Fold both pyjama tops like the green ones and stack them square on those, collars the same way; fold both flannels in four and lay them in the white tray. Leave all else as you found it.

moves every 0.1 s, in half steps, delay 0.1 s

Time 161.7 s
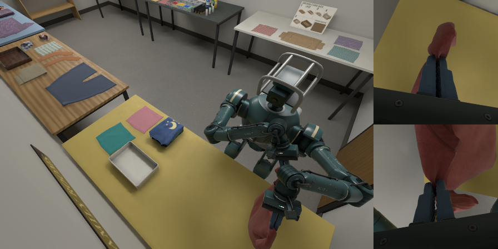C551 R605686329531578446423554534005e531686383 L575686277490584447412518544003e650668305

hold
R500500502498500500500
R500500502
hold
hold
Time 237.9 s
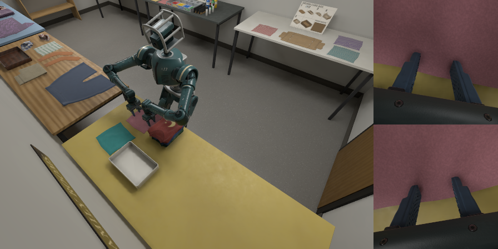C551 R389782503500600500437500422046e339713559 L424782475500600500563500578044e486715435

R500506500
R500506500502500500494 L500504500500500500496
R500506500 L500506500
hold
hold
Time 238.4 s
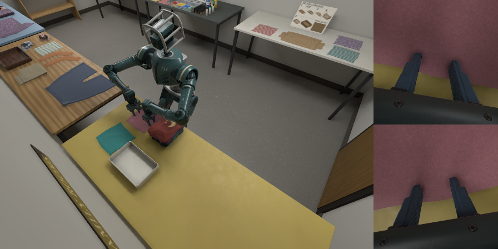C551 R389782503500600500437500422040e340713558 L424782476500600500563500578041e486716435

R500506500500500500495 L500506500500500500494
hold
L500504500
hold
R500506500500500500494 L500506500500500500495
hold
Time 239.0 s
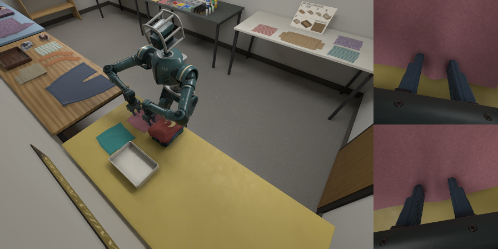C551 R389782503500600500437500422032e340713558 L423782476500600500563500578031e486716435

hold
R498504500
R498506500500500500494 L500504500500500500494
hold
L500506498
hold
R500506500500500500495 L500506498500500500494
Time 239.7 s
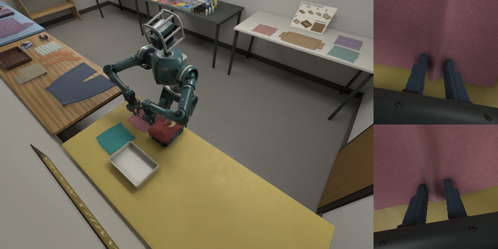C551 R389782503500600500438500422025e340713558 L423782476500600500563500578024e486716435

hold
hold
hold
R500506500500500500494 L502504498500500500495
hold
L500506498
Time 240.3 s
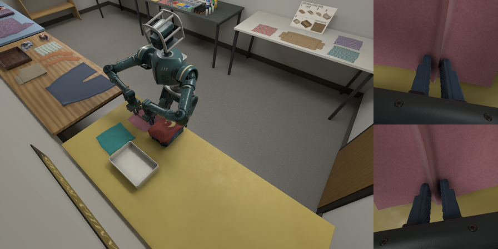C551 R389782503500600500438500422014e340713558 L424782476499600500563500578014e486716435

hold
R500506500502500500493 L500506500500500498493
R500506500502500500493 L500506498500500498493
R498506500
hold
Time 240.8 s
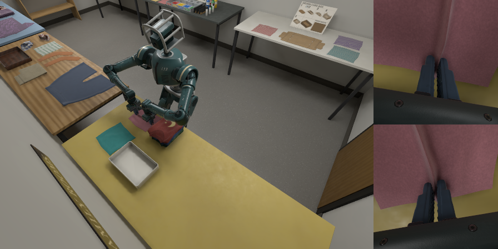C551 R389782503500600500438500422007e340713558 L423782476500600500563500578006e485716435

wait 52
R496496499500502500500 L498498498
R492484499 L495486497
R486470498 L489472493
R481460496498502500500 L483460492500500500490
R479458495 L479460491498500502500
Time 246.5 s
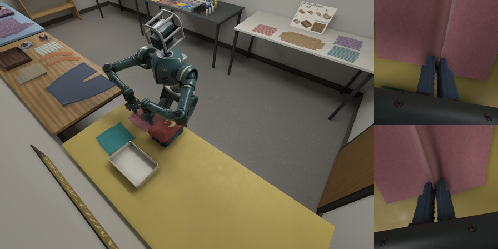C551 R387778503500600500437500423007e339711559 L422778475500600500563500578006e485714435

R477462493496502503500 L476462489496500503500
R471464492495502505500 L472464490494502503500
R467466492495502505500 L468466488493502505500
R466466490495502505500 L466468486495500505500
R464470489495502507500 L464470487495500505500
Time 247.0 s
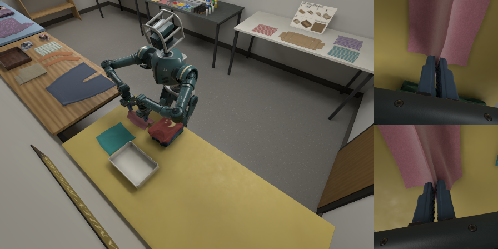C551 R379768501497600496435495424006e337706563 L414768472497600496564505577005e480709435

R464472487495500507500 L464472485493502505500
R464474485495500505500 L463474483493502505500
R463478483493502505500 L463478481493500507500
R463480481493502507500 L463480481491500507500
R463480479493500507500e499484504 L463480477491500507500
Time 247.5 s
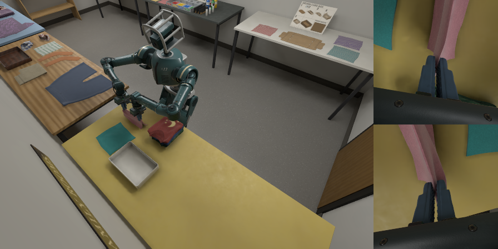C551 R370761497492599490435487425006e336702567 L404761468492599491564513576005e474705436

R463482479491500507500e499486506 L464484475491500507500
R469488482493500507500e499490504 L469488480493500507500
R478494487495500505500 L478492485495500505500
R487496492 L489496491
hold
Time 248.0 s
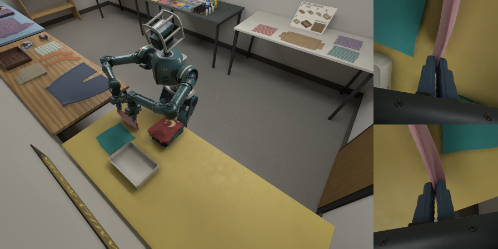C551 R362757492487598484436479426006e336699568 L396757463487598485563520575005e470703438

hold
hold
R500502502 L502502500
R505506505498500502500 L505506503496500501500e500494500
R507510509497500505500 L507510507494500503500
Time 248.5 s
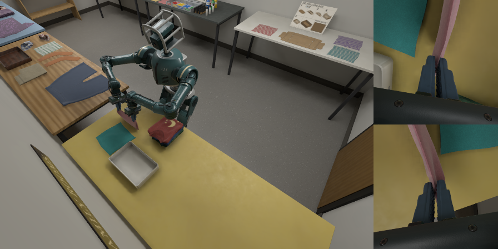C551 R362757492487598484436479426006e336699568 L396757463486598485563521575005e470703438

R510516513495500507500 L510514513495500505500
R514520516495500507500 L514520516493500507500
R517522520493500507500 L515522520491500507500
R515522520493500507500 L515522520491500507500
R515522520491500507500 L515520520491500507500
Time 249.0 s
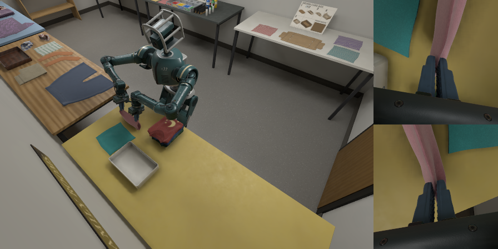C551 R365762496481596478438471427006e335701570 L399762467481596478562529573005e471704437

R517522520491500509500 L517522520491500507500
R517522520491500509500 L517522520491500507500
R515522518491500507500 L517520520491500507500
R515522518491500507500 L517520520491500507500
R517522520491500507500 L517522520489500508500
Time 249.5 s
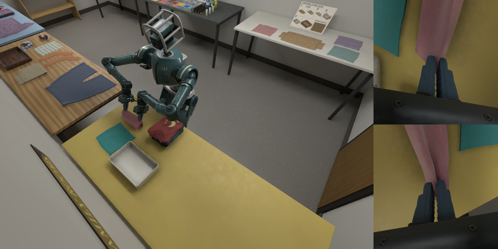C551 R370768501474592470440461430006e335705573 L404768472475592470559539570005e472708438

R517522520491500507500 L517522518491500507500
R515522520493500507500 L517522518493500507500
R515522518493500507500 L517522518493500507500
R515524518493500507500 L517522518491500507500
R515522520493500507500 L517522520491500507500
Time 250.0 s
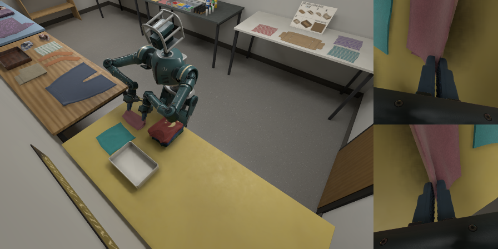C551 R374774506469588463443452433006e336711575 L408774477469588463556548567005e471712439

R515520520493500507500 L517520520493500505500
R517520522495500507500 L517518520493500505500e485514510
R517518520495500507500 L517518520495500505500
R514514516 L515514518496500503500
R510510515498500502500 L512508513496500503500
